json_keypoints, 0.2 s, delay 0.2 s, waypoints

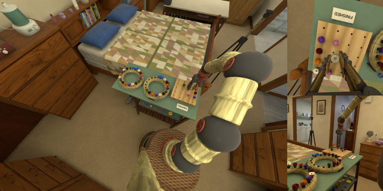R 628 -113 910, 0 0 -100, -11 99 0, 29. Base. Camera 40 206 1718, 43 12 -89, 26 -97 0
{"arm": {"points": [628.4, -113.2, 1029.7, 631.1, -136.9, 909.6, 625.8, -88.3, 909.8]}, "base": [0.0, 0.0, 0.000]}

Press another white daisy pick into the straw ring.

{"arm": {"points": [618.1, -33.5, 1049.7, 619.8, -54.3, 929.5, 614.6, -11.3, 929.9]}, "base": [-0.1, -0.1, 0.000]}
